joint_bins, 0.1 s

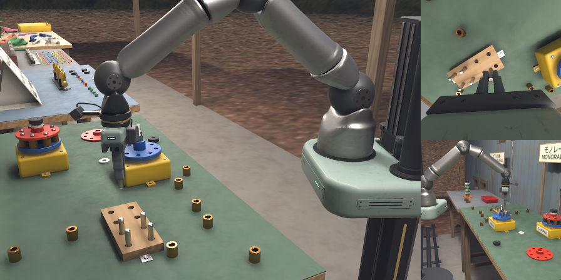R joints -12 43 4 83 -3 54 17, 623 150 124, 1 0 -100, 0 -100 0, 11. Torso joints 524. Base. Camera 434 1013 527, -3 -94 -35, -100 3 0

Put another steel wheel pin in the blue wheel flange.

135 122 128 133 129 129 121 0 128 128 128 128
